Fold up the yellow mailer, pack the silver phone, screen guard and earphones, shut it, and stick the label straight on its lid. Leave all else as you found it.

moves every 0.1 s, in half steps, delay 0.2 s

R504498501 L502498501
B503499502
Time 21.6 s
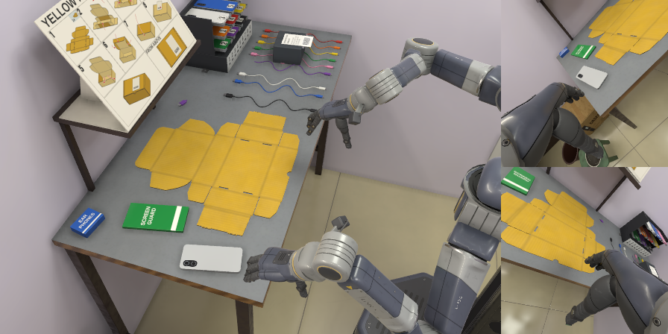C546 R554716487500600500415500553096t515488623i521606624m504606625r487607622l472604602e622683535 L513722380500600500585500447096t515512623i521394624m504394625r487393622l472396602e583724341

B511498507
B523497514
B533495520
B542494525
B548493529
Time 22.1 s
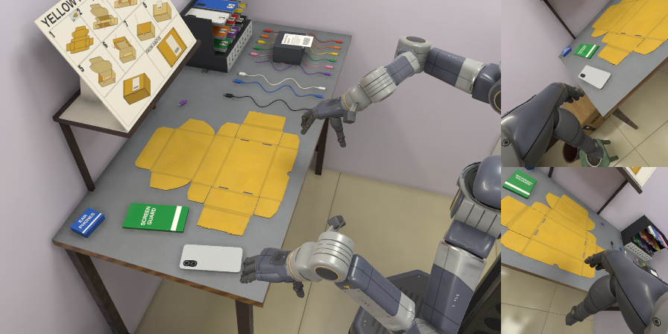C546 R547716488500600500414500550096t515488623i521606624m504606625r487607622l472604602e615683537 L510722379500600500586500450096t515512623i521394624m504394625r487393622l472396602e581724342

B551493532
L504498499 B552493532
R505498497 B551494531
B547494529
B540494525
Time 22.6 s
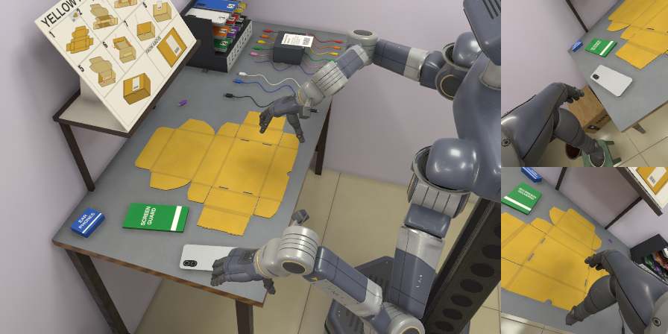C546 R518716492500600500408500540096t515488623i521606624m504606625r487607622l472604602e582683548 L493722380501600500592500460096t515512623i521394624m504394625r487393622l472396602e570724351

B532495520
B522497514
B511499507
hold
hold
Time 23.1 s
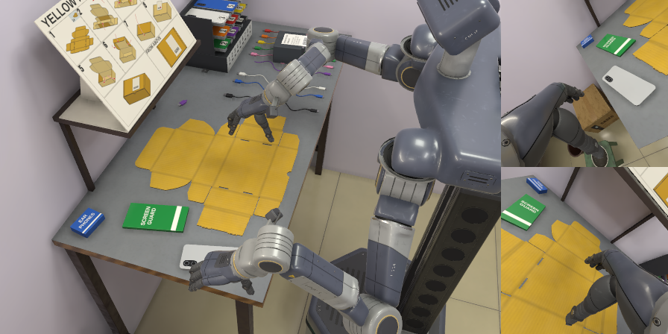C546 R498717492501600500405501533096t515488623i521606624m504606625r487607622l472604602e555683554 L483722379501600500595499467096t515512623i521394624m504394625r487393622l472396602e561724356

hold
hold
hold
hold
hold
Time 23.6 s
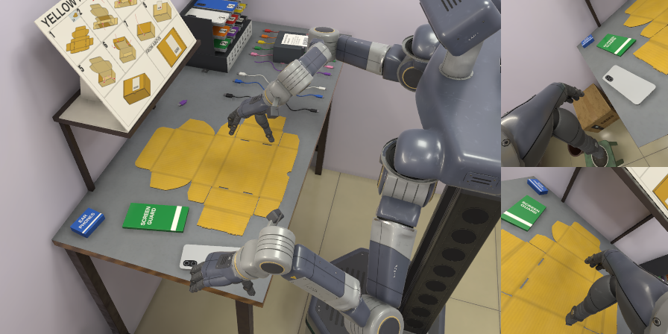C546 R499716492500600500405500533096t515488623i521606624m504606625r487607622l472604602e554683554 L483722378500600500595500467096t515512623i521394624m504394625r487393622l472396602e560724356

hold
R503498503
R501502511501500498500
R499508531501500496500
R499512560500500492500
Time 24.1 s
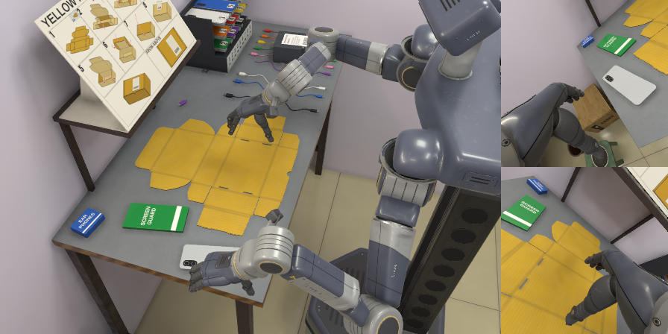C546 R499717492500600500405500533096t515488623i521606624m504606625r487607622l472604602e554683554 L483722378500600500595500467096t515512623i521394624m504394625r487393622l472396602e560724356

R502516586499500489500
R507520606498498487500
R511524620498498487500
R518522626497498489500
R524520624496498493500
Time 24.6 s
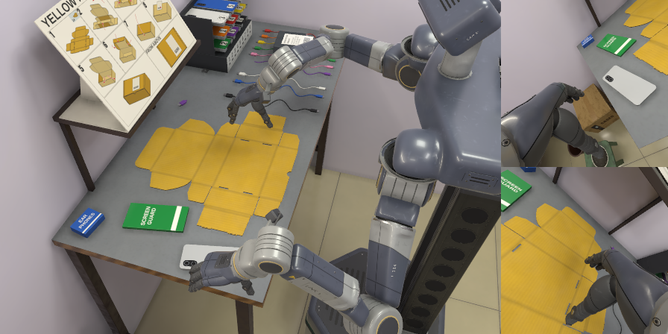C546 R499721513510599500406510532096t515488623i521606624m504606625r487607622l472604602e564687564 L483722378500600500595500467096t515512623i521394624m504394625r487393622l472396602e560724356

R529518615495498494500e582520540
R532516599495498496500e574514532
R527512579
R520506552498500499500
R511502526
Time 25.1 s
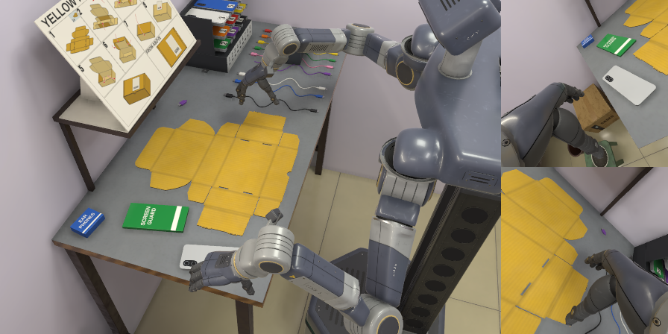C546 R506727544516599495406517529096t515488623i521606624m504606625r487607622l472604602e586693576 L483722378500600500595500467096t515512623i521394624m504394625r487393622l472396602e560724356

R506500508
hold
hold
hold
hold
hold
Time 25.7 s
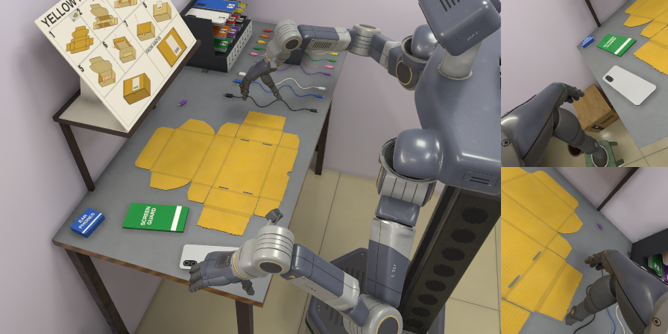C546 R508727549517598495406517529096t515488623i521606624m504606625r487607622l472604602e592695578 L483722378500600500595500467096t515512623i521394624m504394625r487393622l472396602e560724356

R504498501
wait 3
L501498502
L493498517501500498500
L481498544501502496500e473478492
L471498579500504492500e456462487
L466498611499504489500e434448491
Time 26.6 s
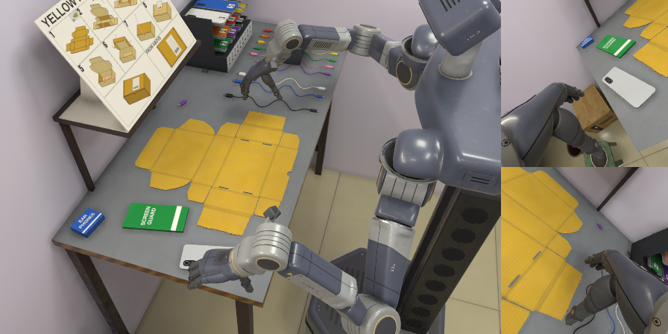C546 R508727549517598495406517529096t515488623i521606624m504606625r487607622l472604602e592695578 L482722381502600501594499467096t515512623i521394624m504394625r487393622l472396602e559724356

L467502636500504487500e418436497
L476508647498502487500e410426507
L487512646496498491500e408420521
R502498499 L498514637496494493500e414420529
L505514618495494494500e422424538
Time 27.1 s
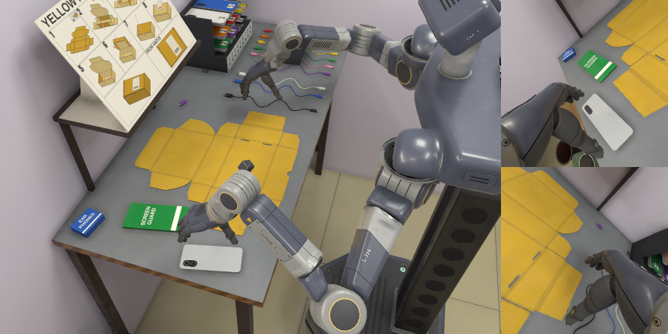C546 R508727549517598495406518529096t515488623i521606624m504606625r487607622l472604602e592695578 L473723415513599498593487465096t515512623i521394624m504394625r487393622l472396602e540708355

L508512594496494499500e438436540
L508510565498494501500e459456532
L506506535e477474520
L504502514500498500500
hold
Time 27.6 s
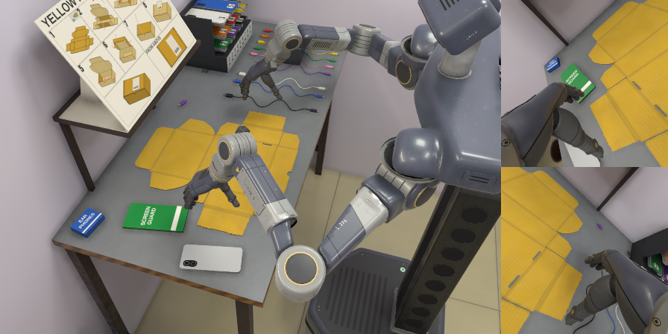C546 R508727549517598495406518529096t515488623i521606624m504606625r487607622l472604602e592695578 L474727441516598495594483470096t515512623i521394624m504394625r487393622l472396602e521690364

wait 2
L501498498
hold
L502498499
Li498500500m500512501r500507501l500501500
Li496500500m500543488r500533498l502518507
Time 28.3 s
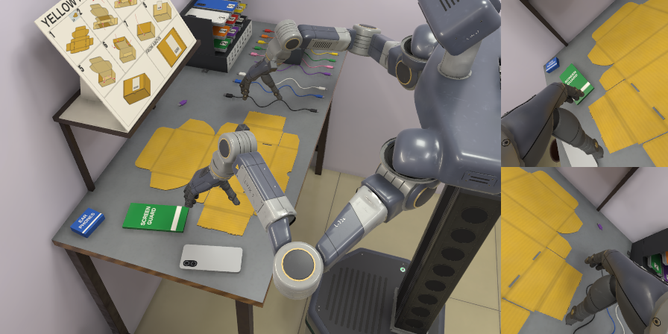C546 R508727549517598495406517529096t515488623i521606624m504606625r487607622l472604602e592695578 L475727442517598495594483471096t515512623i521394624m504394625r487393622l472396602e520688365

Li495500500m501559464r502561474l505549500
Lm502544454r502555453l507563475
Li498500500m502520465r504531452l505544455
Lr502506471l503516461
Lm500502493r500501491l501501481
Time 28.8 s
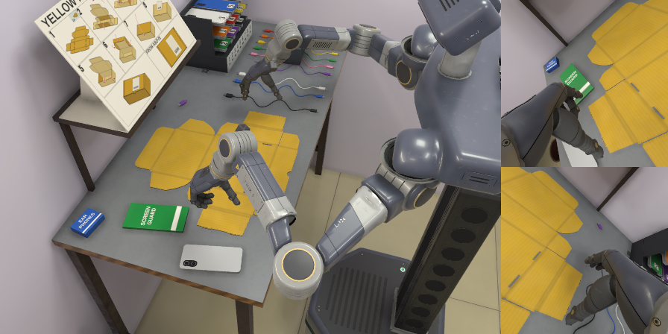C546 R508727549517598495406517529096t515488623i521606624m504606625r487607622l472604602e592695578 L475727442517598495594483471072t515512623i516396624m505454586r490457587l477456592e520688365

Lm500501495r500500494l501500493
Rm500499500 Ll501500495
Ri498500500m500488501r500494501l500499500 Lr500500498l501500498
Ri496500500m500457488r500467498l502482507 Lr500500499l500500499
Ri495500500m502442464r502438474l505451500
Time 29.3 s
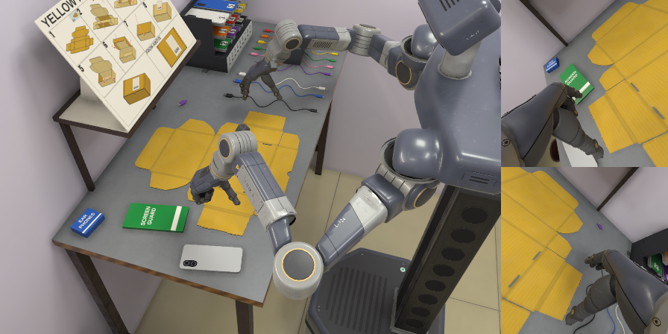C546 R508727549517598495406517529096t515488623i521606624m504606625r487607622l472604602e592695578 L475727442517598495594483471072t515512623i516394624m506457574r490460566l479461560e520688365

Rm502456454r502444453l507437475
Ri498500500m502480465r503469452l505456455
Rl503483458
Rm500498493l500499479
Rm500499495l501500496
